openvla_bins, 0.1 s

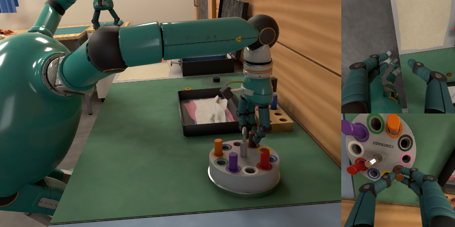R 194 49 727, 6 90 43, -29 -40 87, 7, tips 0 -13 145, 12 13 146, -12 11 146. L -288 -382 1417, 7 91 41, 98 0 -18, 42, tips 0 30 146, 12 -29 147, -12 -29 146. Base. Camera 433, -7 -91 -40

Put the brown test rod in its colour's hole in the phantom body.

128 128 128 128 128 128 13 128 119 131 128 136 130 128 135 130 128 128 128 128 128 128 85 128 128 128 128 128 128 128 128 128 128 128 128
